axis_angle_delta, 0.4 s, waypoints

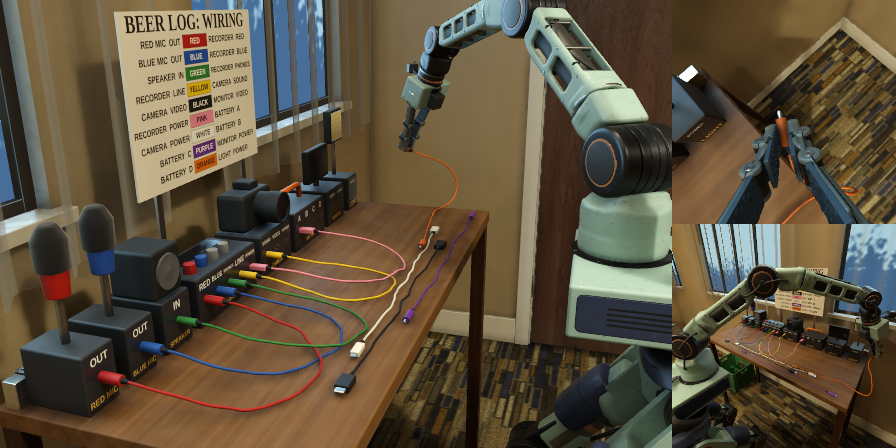R 528 -574 157, 37 -26 -89, -50 -87 5, 11. Base. Camera 87 1077 480, 35 -89 -30, -93 -35 -3

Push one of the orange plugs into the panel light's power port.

position: 4.4 8.5 -6.5; rotation: 0.11 0.26 0.96 22.8; gripper: 0.0
